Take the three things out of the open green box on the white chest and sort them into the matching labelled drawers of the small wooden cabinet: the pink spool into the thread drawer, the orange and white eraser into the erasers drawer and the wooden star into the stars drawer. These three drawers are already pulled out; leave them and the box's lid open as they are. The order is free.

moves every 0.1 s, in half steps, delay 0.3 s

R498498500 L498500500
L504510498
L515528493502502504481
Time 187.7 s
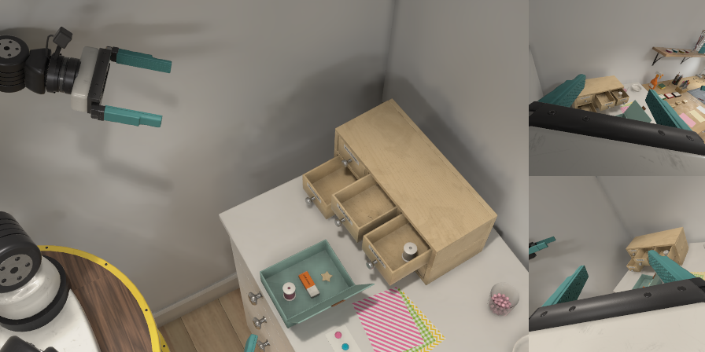C558 R495777344520518596591533475110e414721313 L443754453596526494493500400110e317724394

L529550489505504509500
L542568484507504511470
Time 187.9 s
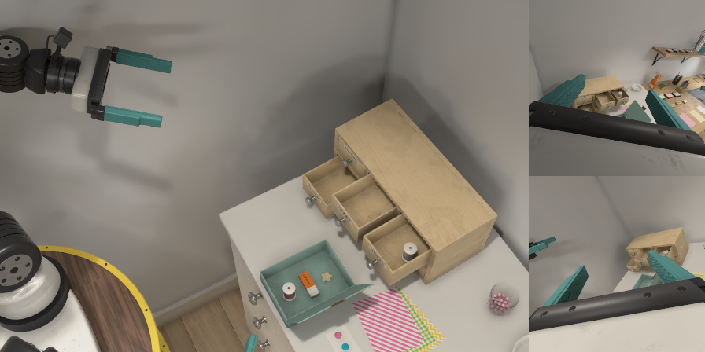C558 R495777344520518596591534475110e414721313 L443755453596527494494500400110e318723394

L548580480509506515500
L550586480511508517480
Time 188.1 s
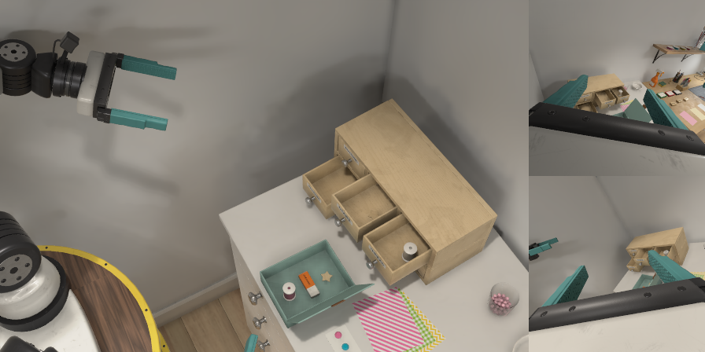C558 R495777344520518596591534475110e414721313 L447761452595530493492502400091e320722397

L552590479512510519500
L552590479514510519480
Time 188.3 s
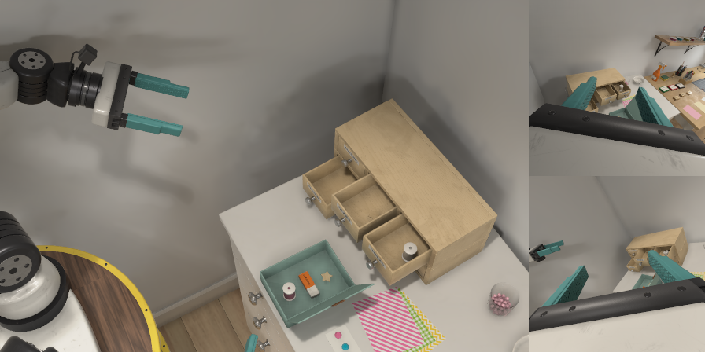C558 R495777344520518596591534475110e414721313 L454772449593537491489505401062e324720401

L552590479516512520500
L550592478516516520500
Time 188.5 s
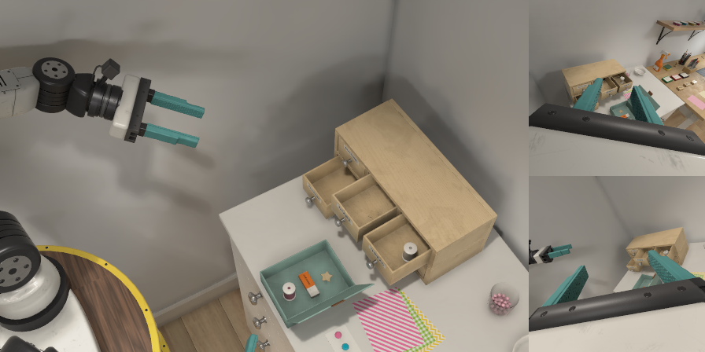C558 R495777344520518596591534475110e414721313 L459780448590542490485508401052e330718407

L550590478515518517500
L548590478515520517500
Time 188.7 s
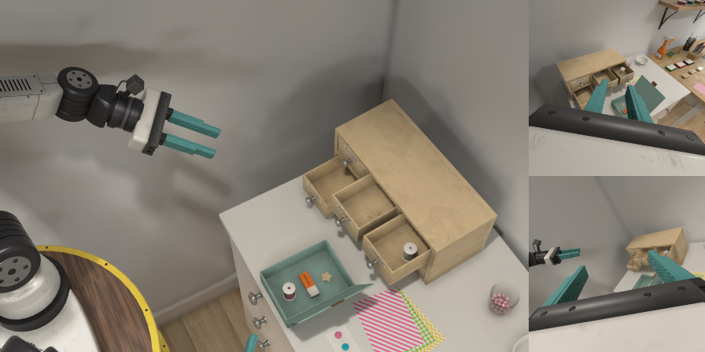C558 R495777344520518596591534475110e414721313 L465790445586550489480513403032e338717413

L548592476513522517500
L549590474511526515500
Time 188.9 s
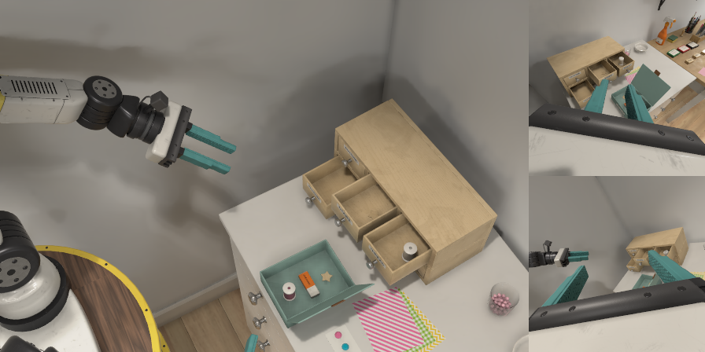C558 R495777344520518596591534475110e414721313 L471800443582556486472517405032e347716420

L547590474509528513500
L545590474507530513500
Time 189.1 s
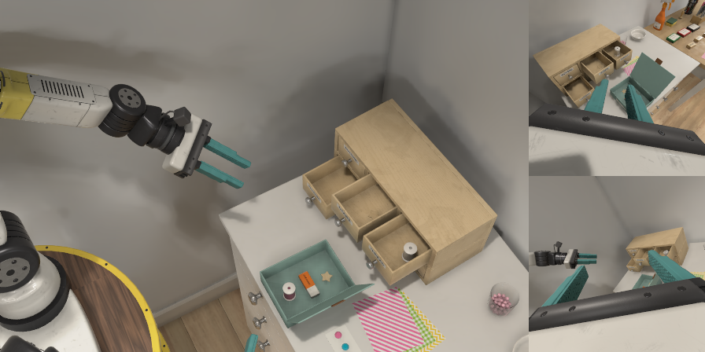C558 R495777344520518596591534475110e414721313 L476810440576562482463519409032e358717426

L543590474505532514500
L541592474501532514500
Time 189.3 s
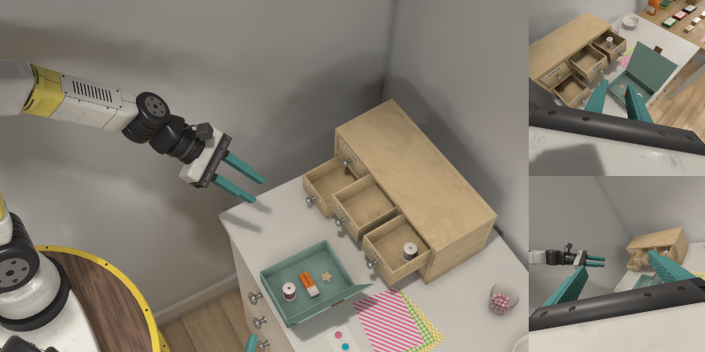C558 R495777344520518596591534475110e414721313 L482821437570567476452520415032e369719432

L539592471499532512500
L537592471497532512500
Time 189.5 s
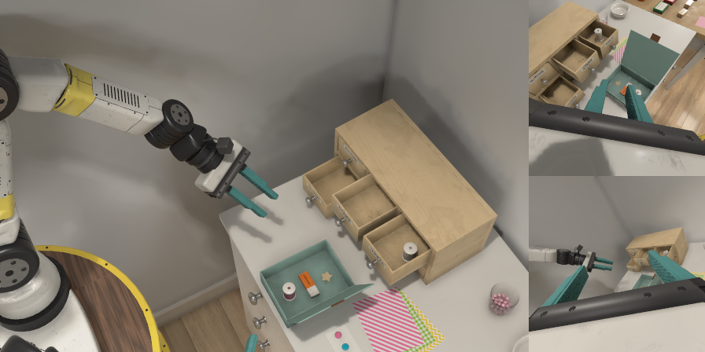C558 R495777344520518596591534475110e414721313 L487831434563571469441518422032e381724438

L535592471497530512500
L535594471495528512500
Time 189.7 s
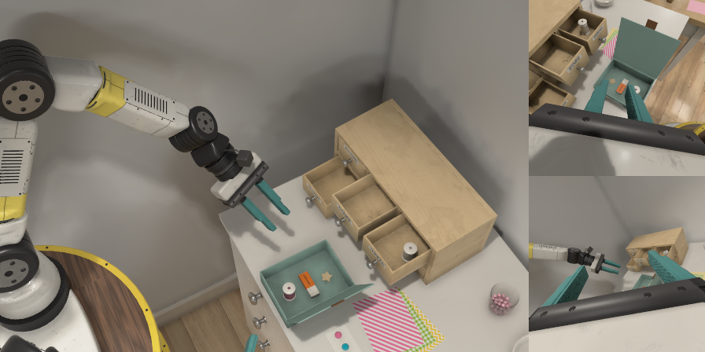C558 R495777344520518596591534475110e414721313 L492841431555574461430515430032e393730442

L531592471495524512500
L525588472497522510500
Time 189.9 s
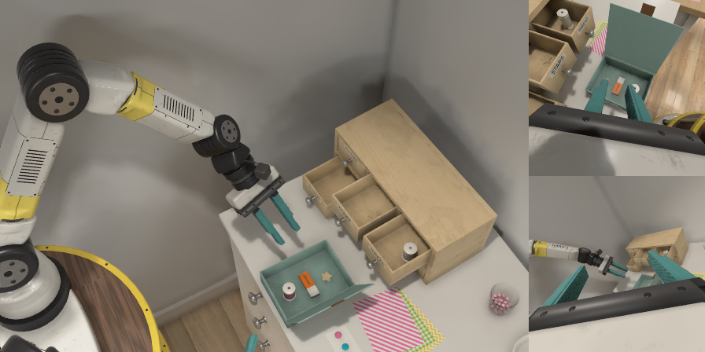C558 R495777344520518596591534475110e414721313 L496852428546576454422510438032e404737445

L516574475497516508500
L510556483497510506500
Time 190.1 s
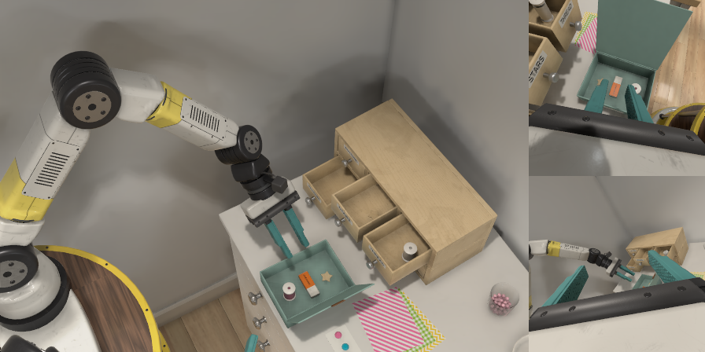C558 R495777344520518596591534475110e414721313 L500862425537577449416505446032e415746447

L503534490498506502500
L498512496
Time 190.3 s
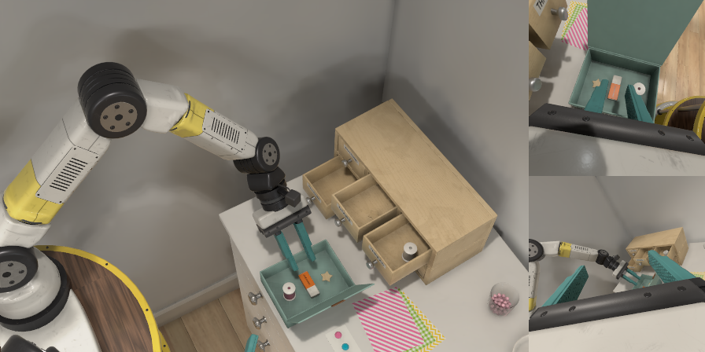C558 R495777344520518596591534475110e414721313 L502871422531578445412501452032e422754447

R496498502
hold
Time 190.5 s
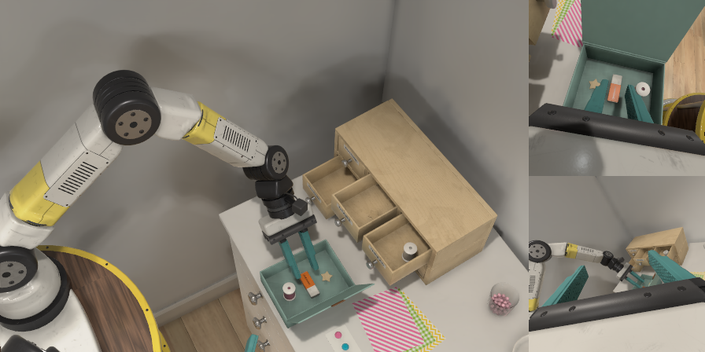C558 R495777343520518596591534475110e414721313 L503876420528578444411500455032e425757448

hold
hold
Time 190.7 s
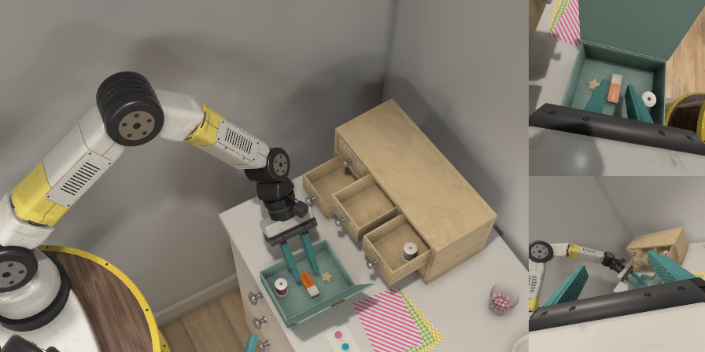C558 R495777344520518596591534475110e414721313 L503876420529577444411500455032e425757448

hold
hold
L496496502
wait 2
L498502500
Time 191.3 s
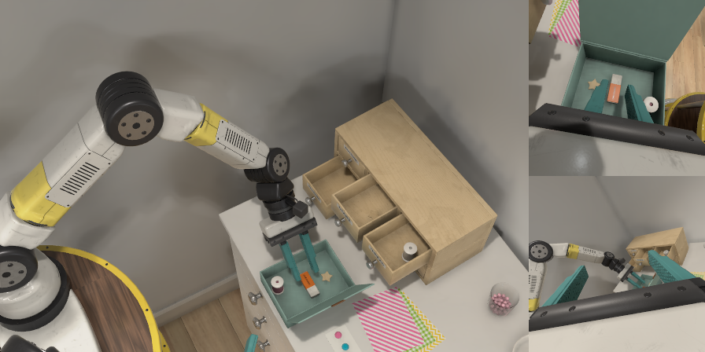C558 R495777344520518596591534475110e414721313 L503876420529577444411500455032e425757448

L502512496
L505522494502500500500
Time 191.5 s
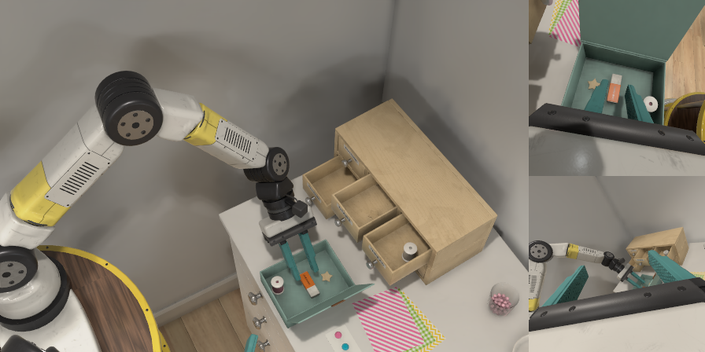C558 R495777344520518596591534475110e414721313 L503875421529577444411500455032e425757448

L505526492
L505526492
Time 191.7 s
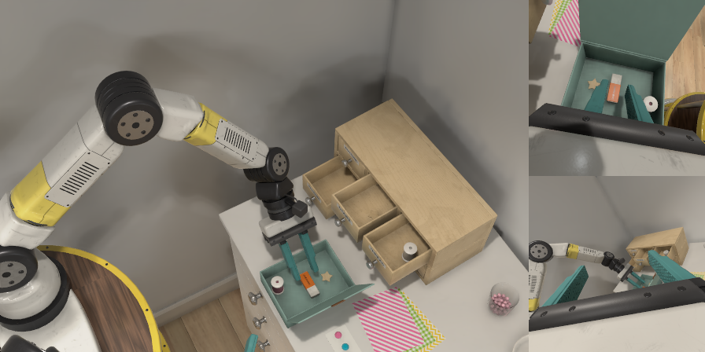C558 R495777344520518596591534475110e414721313 L503876420529577444411500455032e425758448

L501524492
L501516494
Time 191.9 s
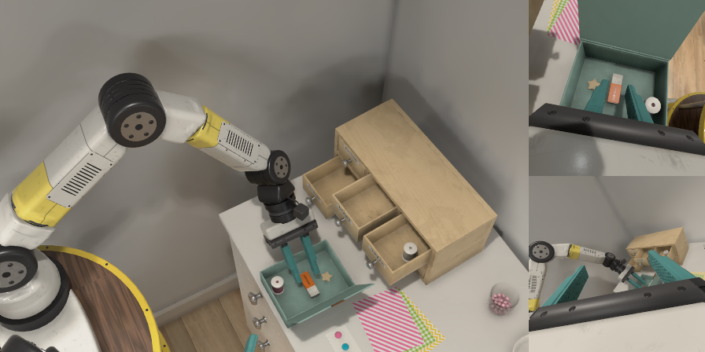C558 R495777344520518596591534475110e414721313 L504879420529578444411500455032e427760448

L500508498500500500500
hold
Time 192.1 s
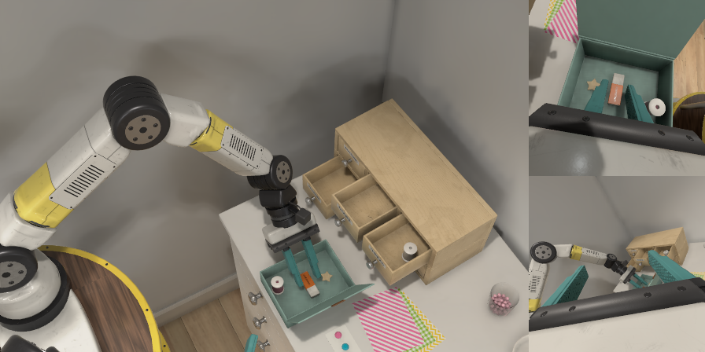C558 R495777344520518596591534475110e414721313 L504882419528578444411500455032e428762448

hold
hold
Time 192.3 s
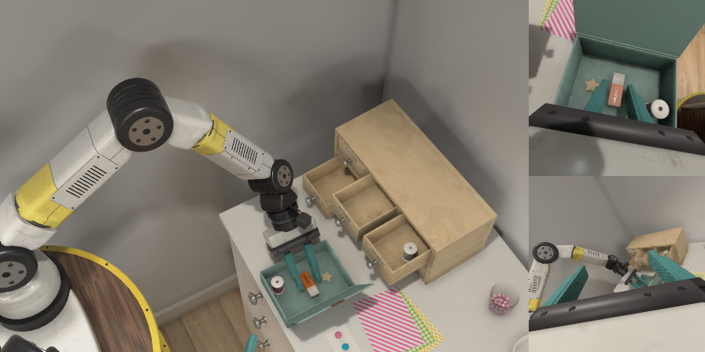C558 R495777344520518596591534475110e414721313 L505884418528578444411500455032e429763448

L498498502500500500483
hold
